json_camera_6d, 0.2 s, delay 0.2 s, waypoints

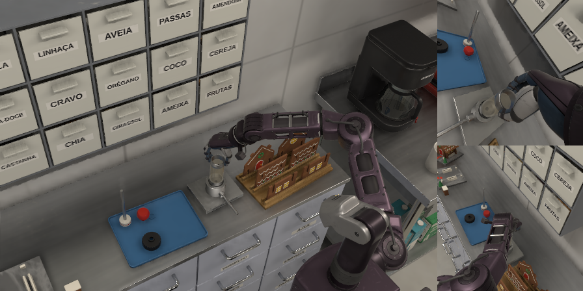R -3 44 1545, -5 68 73, -91 -34 25, 35, tips 11 14 104, 20 63 106, 5 62 105, -9 34 52, -17 33 47. Base. Camera 1322, 6 -68 -73
{"arm": {"position": [-0.003, 0.044, 1.545], "rotation": [-0.419, 0.650, -0.634, -0.906, -0.342, 0.249], "gripper": 0.035, "thumb": [0.011, 0.014, 0.104], "index": [0.020, 0.063, 0.106], "middle": [0.005, 0.062, 0.105], "ring": [-0.009, 0.034, 0.052], "little": [-0.017, 0.033, 0.047]}, "base": [0.000, 0.000, 0.000]}

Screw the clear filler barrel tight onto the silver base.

{"arm": {"position": [-0.004, 0.044, 1.544], "rotation": [-0.770, 0.435, -0.466, -0.635, -0.588, 0.501], "gripper": 0.021, "thumb": [0.016, 0.044, 0.096], "index": [0.018, 0.046, 0.102], "middle": [0.005, 0.046, 0.100], "ring": [-0.009, 0.034, 0.051], "little": [-0.017, 0.033, 0.046]}, "base": [0.000, -0.001, 0.000]}
